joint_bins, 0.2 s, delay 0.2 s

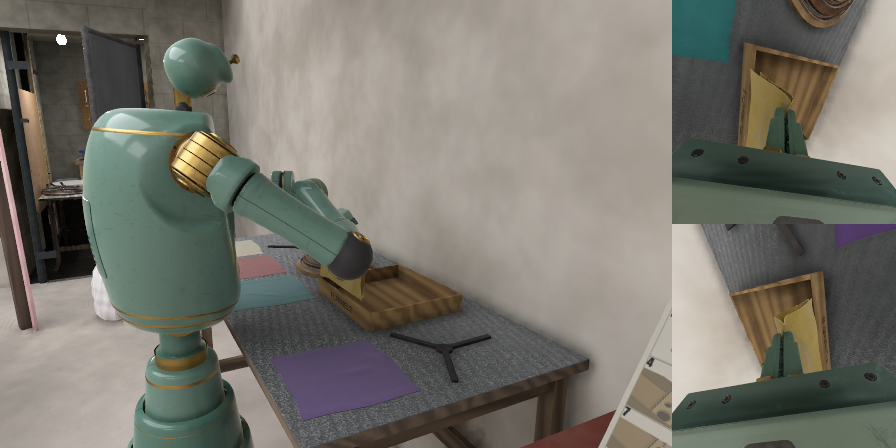R joints 56 29 -71 128 72 -130 36, 435 -92 192, 58 0 -82, -82 1 -58, 2. L joints 57 31 -71 129 72 -129 34, 436 103 194, 58 1 -82, 82 0 58, 2. Torso joints 380. Base. Camera -108 -1131 540, 42 88 -22, 90 -43 -1

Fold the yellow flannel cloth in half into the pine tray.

129 125 130 113 114 145 110 0 131 126 130 113 118 145 111 0 127 128 128 128
